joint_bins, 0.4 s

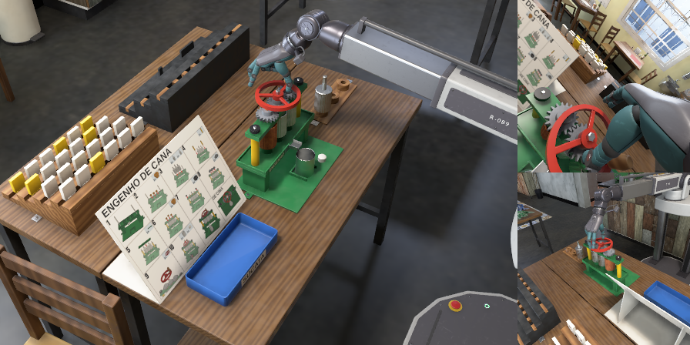R joints 5 95 239 13 -61 -21, 867 -18 295, 0 0 -100, 97 23 0, 93, tips 15 -7 122, 24 101 120, 6 102 123, -8 32 78, -18 32 70. Torso joints 707. Base. Camera 215 1208 1324, 35 -62 -70, -87 -49 0

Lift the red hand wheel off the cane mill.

128 122 126 129 134 126 255 128 128 128 128 128 128 128 128 128 128 128 128 128 128 128 128 128 128 128
